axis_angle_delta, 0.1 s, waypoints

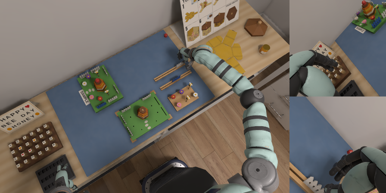R 670 -391 103, 0 1 -100, 100 1 0, 14, tips 13 25 105, 20 52 105, 6 53 105. L 419 352 251, 0 0 -100, -100 0 0, 81, tips 13 10 103, 18 -89 104, 3 -89 105. Base. Camera 304 80 1098, 27 -17 -95, -52 -85 0

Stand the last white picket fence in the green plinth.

right position: 0.2 -0.2 -2.3; rotation: -0.61 -0.15 -0.78 0.8; gripper: 1.4; thumb: 0.0 0.0 0.0; index: 0.0 0.0 0.0
left position: -0.1 0.1 0.0; rotation: 0.45 0.23 -0.86 0.3
base: -0.1 -0.1 0.0
